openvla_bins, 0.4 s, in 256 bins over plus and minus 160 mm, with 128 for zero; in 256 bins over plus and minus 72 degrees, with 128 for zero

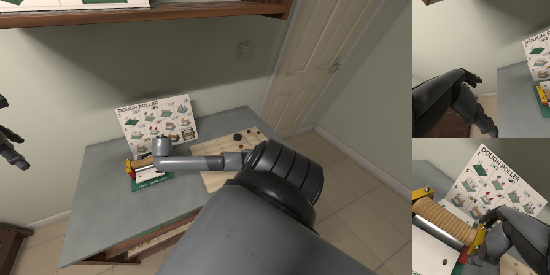R -230 84 730, -5 64 77, -34 -73 59, 74, tips 17 3 124, 28 93 125, 6 93 124, -14 43 56. L -476 38 348, 0 68 73, 80 44 -41, 96, tips 17 13 122, 29 -106 123, 6 -107 125, -18 -107 121. Base. Head -53 47. Camera 711, 0 -68 -73

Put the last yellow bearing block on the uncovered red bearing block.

129 130 130 128 128 128 157 128 128 128 128 128 128 128 128 128 128 128 128 128 128 128 128 128 128 255 128 128 128 128 128 128 128 128 128 128 128 128 128 128 128 128 128
